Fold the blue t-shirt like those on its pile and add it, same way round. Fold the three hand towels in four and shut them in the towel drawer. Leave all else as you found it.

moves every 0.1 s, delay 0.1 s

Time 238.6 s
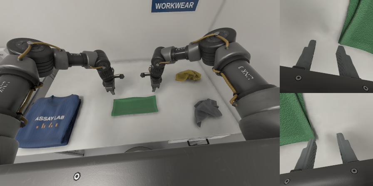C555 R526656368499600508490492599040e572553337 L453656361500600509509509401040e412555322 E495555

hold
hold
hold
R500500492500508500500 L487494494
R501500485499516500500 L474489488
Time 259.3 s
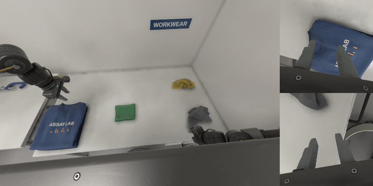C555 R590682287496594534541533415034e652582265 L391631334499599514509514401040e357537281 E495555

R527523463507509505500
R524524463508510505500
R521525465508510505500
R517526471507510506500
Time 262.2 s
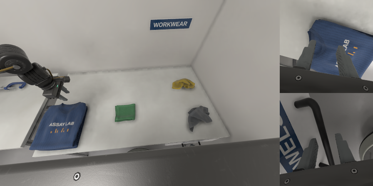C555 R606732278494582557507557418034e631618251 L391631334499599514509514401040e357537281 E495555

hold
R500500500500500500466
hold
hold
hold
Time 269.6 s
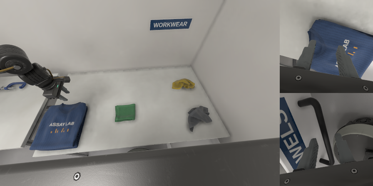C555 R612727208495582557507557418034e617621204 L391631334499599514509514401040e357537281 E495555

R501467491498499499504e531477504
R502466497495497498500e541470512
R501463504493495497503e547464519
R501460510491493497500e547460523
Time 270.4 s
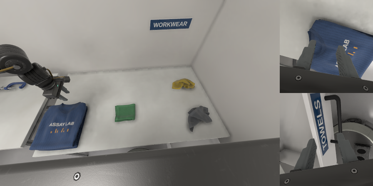C555 R613698210496591542520542411045e646594217 L391631334499599514509514401040e357537281 E495555

R498473522491492496500
R498478525492488496500
R497483530493485496505
R497485536493483496500
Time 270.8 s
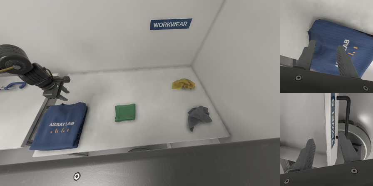C555 R613689217497595532530531410045e652587226 L391631334499599514509514401040e357537281 E495555

R496486541493483496500
R496486546494483496500
R495488548494483497504
R495490550493483496500
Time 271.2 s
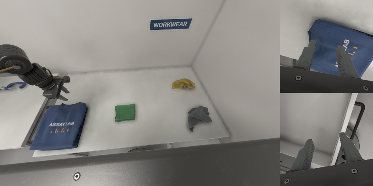C555 R611684232496597522551521416050e657577238 L391631334499599514509514401040e357537281 E495555

R495491550493483496500
R495492550493484496500
R495493548493483497500
R493494547494482497500
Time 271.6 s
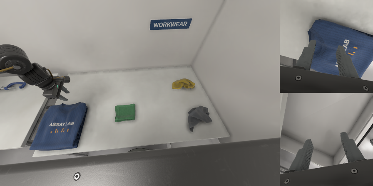C555 R609680253498599512571510430054e659565250 L391631334499599514509514401040e357537281 E495555

R491495545495482498503
R487496545496482499500
R484497545496482499500
R481497545496481499500
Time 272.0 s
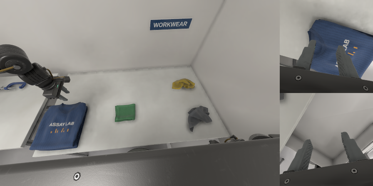C555 R605678270498600507585505448057e658570256 L391631334499599514509514401040e357537281 E495555

R479497545495481498500
R478498545495481498500
R481499536496485498500
R489501520
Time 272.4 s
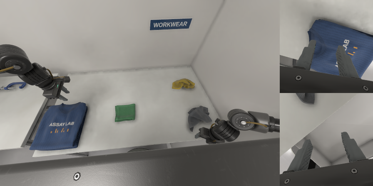C555 R597677287499600501596501470057e651583269 L391631334499599514509514401040e357537281 E495555

R496501506
hold
hold
hold
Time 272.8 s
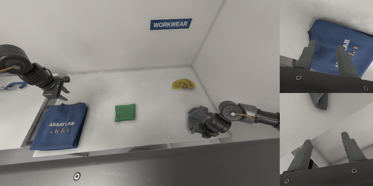C555 R596677290500600500597500475057e650585271 L391631334499599514509514401040e357537281 E495555

hold
hold
R499501500
R500501499
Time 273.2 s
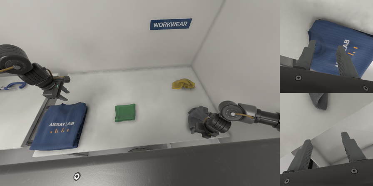C555 R596677290500600500597500474057e650585271 L391631334499599514509514401040e357537281 E495555

hold
hold
hold
R484498514500497501500e489509518
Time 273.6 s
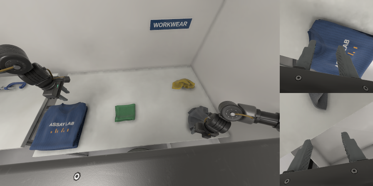C555 R596677290500600500597500474057e649585271 L391631334499599514509514401040e357537281 E495555

R468497527500495501500e478516537
R455497537500494502500e468516553
R454498537500494501500e465507557
R454498535500493501500e463500557
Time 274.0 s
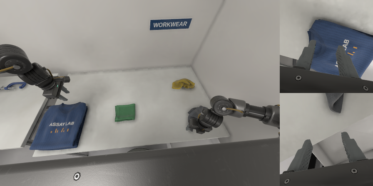C555 R584676300498600500598502480057e640589287 L391631334499599514509514401040e357537281 E495555

R454498533500493502500e461494555
R454499531500493502500e459492552
R453499530500494502500e457491548
R453499528500494501500e456496541
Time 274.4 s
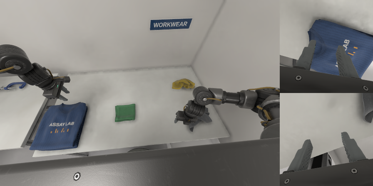C555 R567676312496600500599504489057e624587307 L391631334499599514509514401040e357537282 E495555

R452499526500494501500e456502533
R450500524500495502500e454500531
R447501523500496502500e451496531
R444503523500497502500e448498528
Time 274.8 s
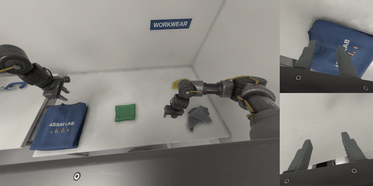C555 R549676322494600499600506496057e607586319 L391631334499599514509514401040e357537281 E495555

R442505522500498502500e446505521
R440507521501498502500e445508516
R440508520501498502500e444507513
R440509518501498502500
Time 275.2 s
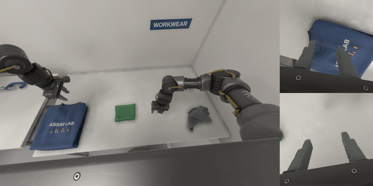C555 R530678329492600499600508498057e592588325 L391631334499599514509514401040e357537281 E495555

R442510517500498502500
R446511515500498502500
R451511514500498502500
R458511511501498502500
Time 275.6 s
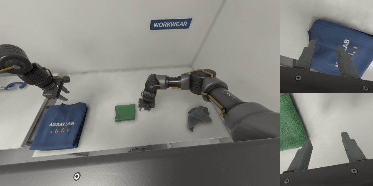C555 R506682336490599498599510502057e566591328 L391631334499599514509514401040e357537281 E495555

R465511508501498502500
R472512506501498502500
R476513505
R480514503
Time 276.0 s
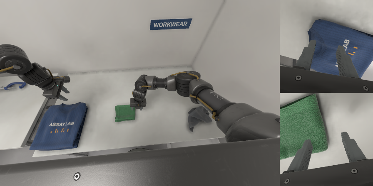C555 R494686339488599498599512504057e556592327 L391631334499599514509514401040e357537281 E495555

R482515503500500501500
R486516502
R490516501500501501500
R495511500
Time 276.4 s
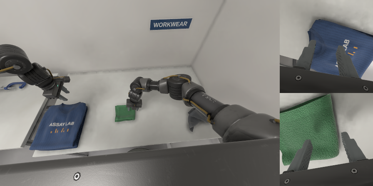C555 R487692341487599498599513504057e547595324 L391631334499599514509514401040e357537281 E495555

R498504501501500501500
R499500500
hold
hold
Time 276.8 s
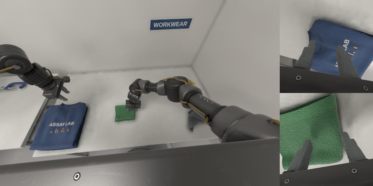C555 R485694341486599499599514504057e546597322 L391631334499599514509514401040e357537281 E495555

hold
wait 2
R501500499
hold
hold
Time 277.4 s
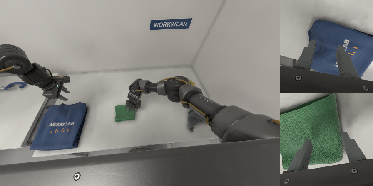C555 R486694340486599499599514504057e546597322 L391631334499599514509514401040e357537281 E495555

hold
R501504500
R501509501
R502513500
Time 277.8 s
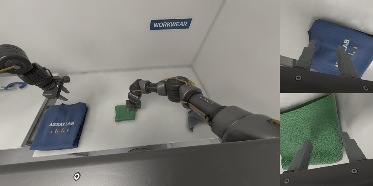C555 R486696341486599499599514504057e546597322 L391631334499599514509514401040e357537281 E495555

R501513500
R502513500
R502513500
R502509500
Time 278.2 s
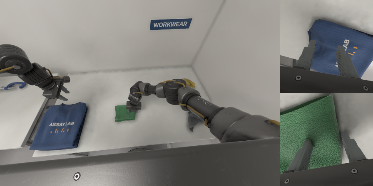C555 R486700341486599499599514504057e544599320 L391631334499599514509514401040e357537281 E495555

hold
hold
hold
R500502500500500499493
R499503500500500500487
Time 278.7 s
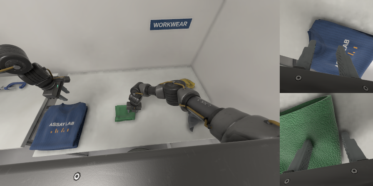C555 R486701341485599499599515504057e544600320 L391631334499599514509514401040e357537282 E495555

R498503500
R499503500500501500490
R498503500
R498504500499500499494
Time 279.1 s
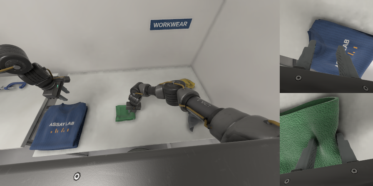C555 R485701341484599499599516504037e544600320 L391631334499599514509514401040e357537282 E495555

R497504499499500500500
R497504499500500500493
R496505499
R497505499500500499493
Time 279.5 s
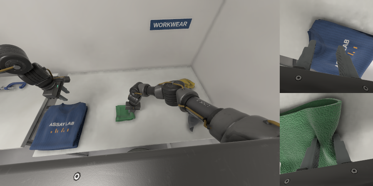C555 R484701341483599498598517504026e542601320 L391631334499599514509514401040e357537282 E495555

R496505499
R497506499500500500492
R496506499
R497506499500500500491
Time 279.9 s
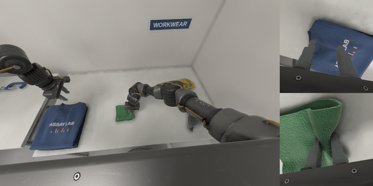C555 R482701341483599499598517504017e541600319 L391631334499599514509514401040e357537282 E495555

R496506499 L499500501
R497506499499500500492
R497506499499500500492
R498506499500500500492
